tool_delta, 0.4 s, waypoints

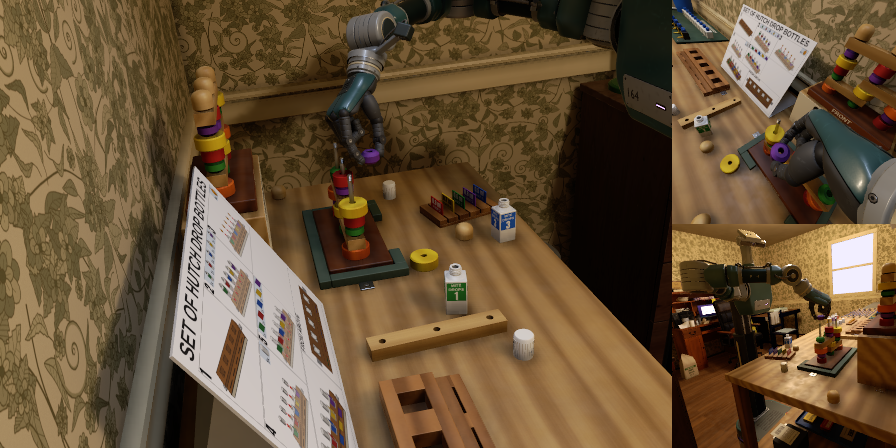R 17 391 1017, 24 92 -31, -78 -1 -62, 16, tips 16 25 124, 15 66 125, 6 45 63, -10 42 56, -22 41 51. Base. Camera 572, -5 45 89, 100 10 0

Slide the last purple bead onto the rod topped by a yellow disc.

R507565481499500500485t501511498i501489497m500499500r500500500l501499501 B500500500
